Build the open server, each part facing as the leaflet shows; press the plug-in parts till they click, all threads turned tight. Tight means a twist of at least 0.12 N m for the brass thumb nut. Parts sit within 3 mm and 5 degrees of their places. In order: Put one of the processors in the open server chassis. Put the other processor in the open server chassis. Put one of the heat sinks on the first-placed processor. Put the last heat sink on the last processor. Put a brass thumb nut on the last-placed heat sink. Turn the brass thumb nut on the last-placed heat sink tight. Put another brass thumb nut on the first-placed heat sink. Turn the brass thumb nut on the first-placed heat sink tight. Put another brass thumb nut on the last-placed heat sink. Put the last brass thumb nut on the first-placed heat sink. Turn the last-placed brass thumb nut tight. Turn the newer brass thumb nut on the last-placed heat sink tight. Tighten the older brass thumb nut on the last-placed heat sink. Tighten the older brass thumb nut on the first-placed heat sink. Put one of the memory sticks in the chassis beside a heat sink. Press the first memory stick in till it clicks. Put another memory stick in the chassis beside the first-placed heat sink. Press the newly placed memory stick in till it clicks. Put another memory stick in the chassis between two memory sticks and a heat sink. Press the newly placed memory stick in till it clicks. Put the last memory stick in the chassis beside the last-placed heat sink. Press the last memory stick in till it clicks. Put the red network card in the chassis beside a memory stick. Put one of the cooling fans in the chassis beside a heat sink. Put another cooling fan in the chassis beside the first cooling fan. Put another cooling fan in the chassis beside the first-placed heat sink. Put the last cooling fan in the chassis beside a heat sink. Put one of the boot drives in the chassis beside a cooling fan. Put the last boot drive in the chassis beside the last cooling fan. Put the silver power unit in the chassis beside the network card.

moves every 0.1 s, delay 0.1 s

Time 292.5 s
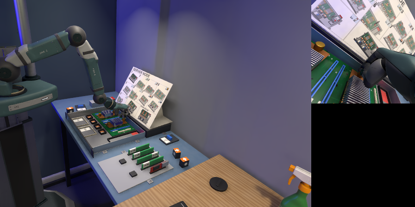C524 R465664553523597513585474547000t521544580i517551625m506544575e407537516

R503501489500502500500i500495498
R502501489500502500500i501492497
R499499490i500494498
R498496492500501500500
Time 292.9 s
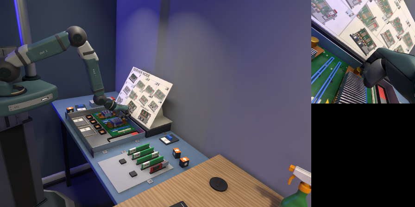C524 R467664549523596512586474544000t521544580i517551625m506544575e408537514

R497492495i501495498
R496488500i501495498
R494486506500498500500i499500500
R493491514500497500500i499502501
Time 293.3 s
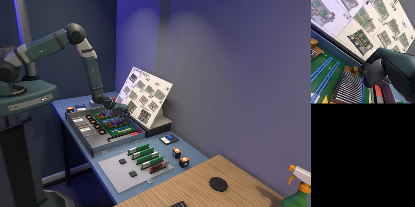C524 R465659550523596512585474545000t521544580i517548624m506544575e406533513

R492498517500496501500i500500501
R495501512i500499500
R498501505500499500500
hold
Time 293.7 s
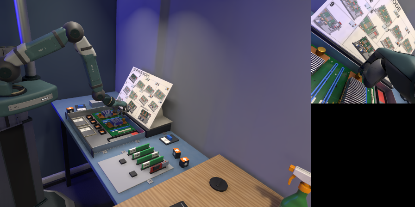C524 R463659554522597513584474548000t521544580i517547624m506544575e404532516

hold
R500499500
hold
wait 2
R501506504500499500500
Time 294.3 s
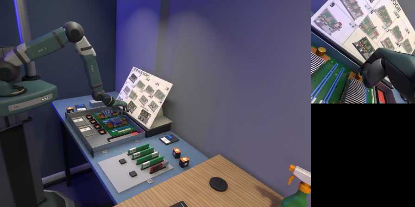C524 R463659554522597513584474548000t521544580i517547624m506544575e404532516

R502512507
R504512502500500500500
R506507495500501500500
R505503491500502500500
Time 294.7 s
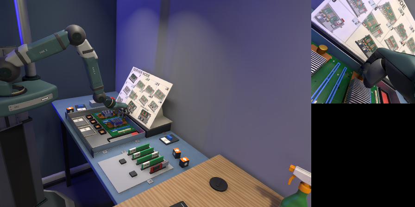C524 R465664554522597513584474548000t521544580i517548624m506544575e406536517

R504501490500502500500
R504501490500502500500
R503501489500502500500
R501500489500502500500
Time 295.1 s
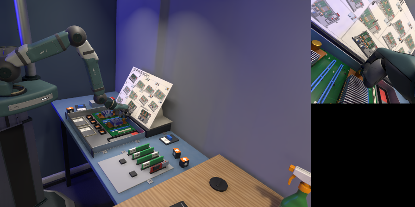C524 R467664551523597512585474545000t521544580i517551626m506544575e407537515

R499499490i501495499
R498496493500501500500i501495498
R497492495i501495498
R496488500
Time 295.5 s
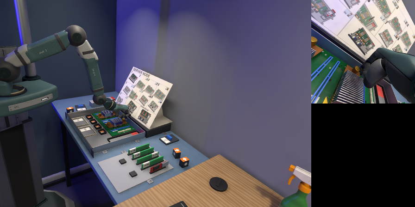C524 R466662548523596512586474544000t521544580i517549625m506544575e407535513

R494486507500498500500i501495498
R493492514500497500500
R493500517500496500500i500499500
R495508515500497500500i500501501
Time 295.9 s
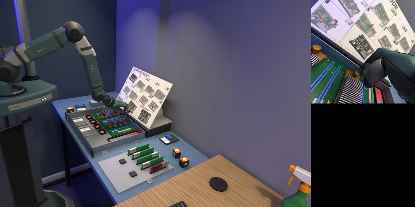C524 R464659553523596513584474547000t521544580i518544623m506544575e405532515

R499512510500498500500
R503512502500500500500i499503501
R506508495500501500500
R505503492500502500500
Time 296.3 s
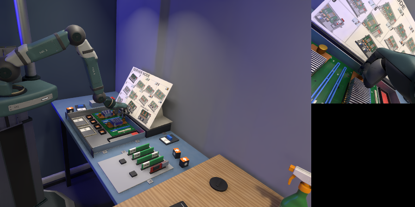C524 R465664554523597513584474548000t521544580i517547624m506544575e406537517

R503501491500502500500
R504500490500502500500
R504500488500502501500
R502500488500502501500
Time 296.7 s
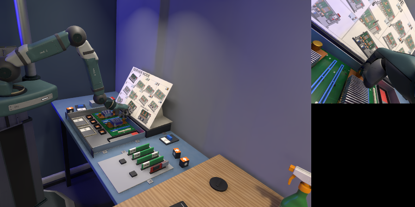C524 R467664551523597512585474545000t521544580i517551626m506544575e407537515

R499499489i501496499
R498496492500501500500i501495499
R497492495
R496488501500499500500i501496498
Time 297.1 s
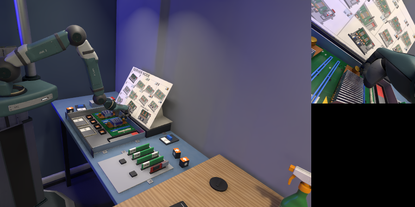C524 R466662548523597512586474544000t521544580i517548625m506544575e407535513

R495487507500498500500i501496498
R493492514500497500500i500498499
R492499517500496500500
R495507515500497500500i500500501
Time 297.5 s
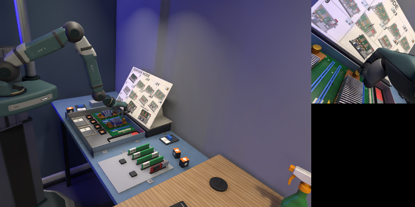C524 R464659553523597513584474547000t521544580i518545623m506544575e405532515

R499513510500498500500
R503512502500500500500i500501500
R506508495500502500500i499502501
R506503491
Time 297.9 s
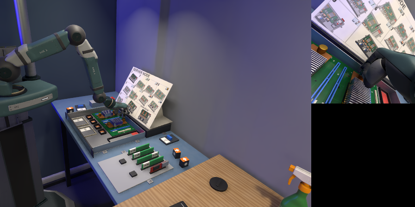C524 R465664554522597513584474548000t521544580i518546624m506544575e406537517

R504501491500502500500i500500501
R504500490500502500500i500499500
R503500489500502500500
R501500489500502500500
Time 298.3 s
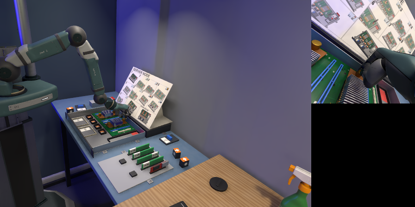C524 R467664551523597512585474545000t521544580i517551626m506544575e407537515

R499499490
R498496493500501500500i501495498
R498492495i501495498
R496488500i501495499
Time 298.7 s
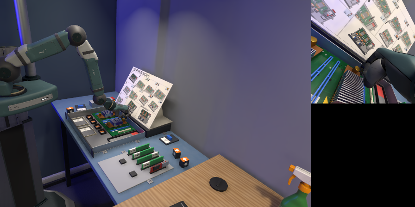C524 R466662548523597512586474544000t521544580i517549625m506544575e407535513

R494486507500498500500i500499500
R493492514500497500500i500498499
R493499517500496500500i500501500
R495501512
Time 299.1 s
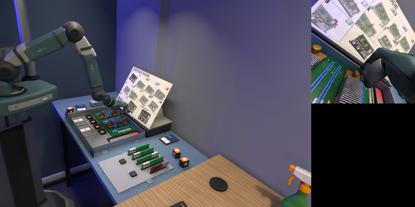C524 R464659553523597513584474547000t521544580i518546624m506544575e405532515

hold
hold
hold
hold
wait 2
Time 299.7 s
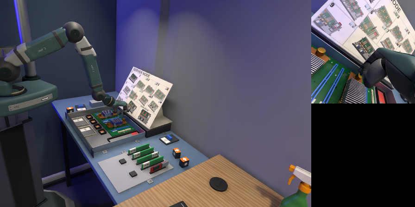C524 R463659554523597513584474548000t521544580i517548624m506544575e404533516

R501507503500499500500
R501513505
R504513501500500500500
R506508495500501500500
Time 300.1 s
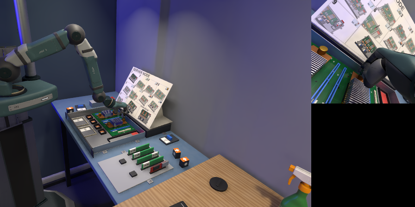C524 R464663555523597513584474548000t521544580i517548624m506544575e406536517

R505503491500502500500
R504500490500502500500
R504500490500502500500i499503501
R504500489500502500500i499502501
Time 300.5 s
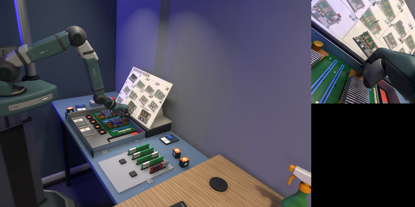C524 R466664551523596512585474546000t521544580i517553626m506544575e407537515

R502500490500502500500
R500499492i500499500
R499496494500501500500i501494498
R498492495i500497499
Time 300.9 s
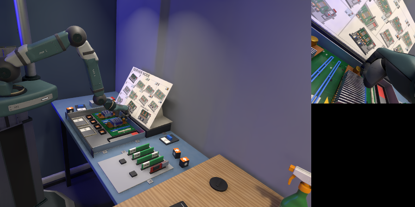C524 R466663548523596512586474544000t521544580i517550625m506544575e408536514

R497488500i500498499
R495487507500498500500
R493492514499497500500i500497499
R492499517500496500500i500498500
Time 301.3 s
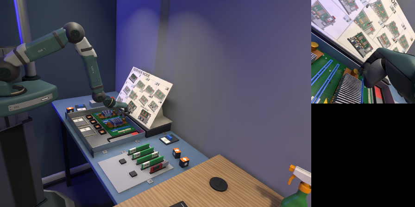C524 R464659551523597512585474546000t521544580i517549625m506544575e405532514

R495501512i500499500
R498500505500499500500
hold
hold
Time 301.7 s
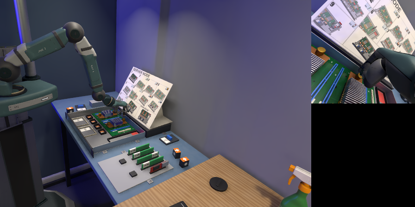C524 R463659554523597513584474548000t521544580i517548625m506544575e404533516

hold
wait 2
R498507502
R497514503500499500500
R499513499500500500500
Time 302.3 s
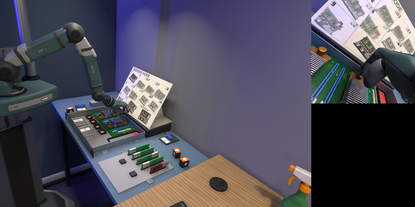C524 R463662555523597513583474549000t521544580i517548625m506544575e405535517

R503507493500502500500
R505502491
R505500492500502500500
R505500492
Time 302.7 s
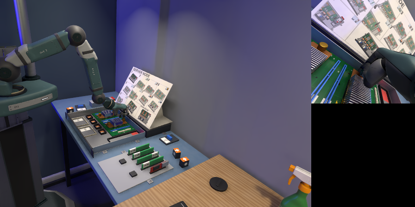C524 R464664554523597513584474547000t521544580i518547624m506544575e407537516

R505500492
R506500492
R506501493
R506501493i499502501
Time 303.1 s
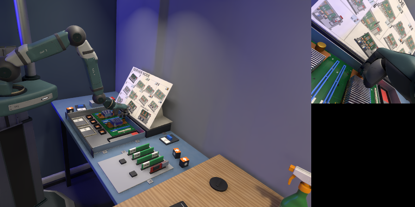C524 R465664554523596513585474546000t521544580i518547624m506544575e407537516

R506500494
R503500498
R501499502i500498499
R501500504
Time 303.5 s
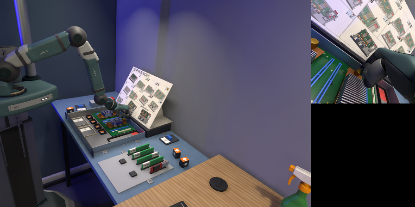C524 R467664552523597512585474546000t521544580i517550625m506544575e408537515

R502500503i500498499
R502499502i500497499
R502499502i500497499
R501498502
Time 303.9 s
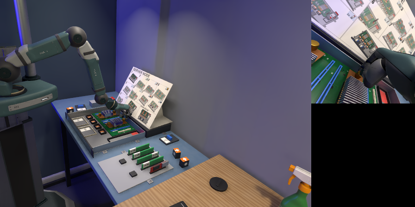C524 R468664553523597513585474546000t521544580i517547624m506544575e407538516

R499497502i500499500
R497492503500499500500
R495489503i500501501
R491490503500498500500
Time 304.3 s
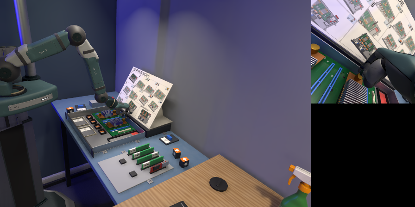C524 R467661554523597513584474547000t521544580i517547624m506544575e406535516

R488495503
R489505502
R492513499500499500500
R498512494500500500500
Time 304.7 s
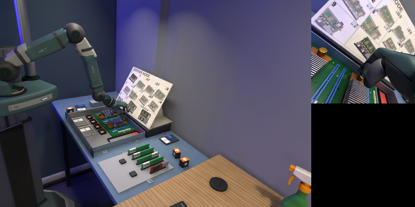C524 R462663555523597513583474549000t521544580i518546624m506544575e405535517

R503506491500502500500
R505502491
R505501492500502500500
R505501492i499502501
